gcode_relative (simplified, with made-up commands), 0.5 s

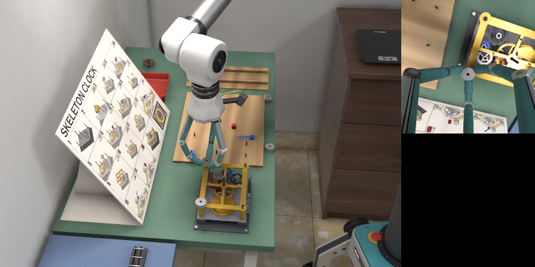R 631 6 70, 0 0 -100, 47 88 0, 18, tips 0 -16 198, 13 9 199, -13 8 199. Base. Camera 770 931 946, -10 -76 -65, -99 15 -2

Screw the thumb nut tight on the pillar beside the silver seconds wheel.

G91 G1 X0.2 Y0.3 Z-0.3 A0.2 B0.0 C57.8 S26.7
M100 (thumb) 0.0 -10.3 1.4
M100 (index) 9.6 5.8 2.5
M100 (middle) -10.7 7.8 2.5
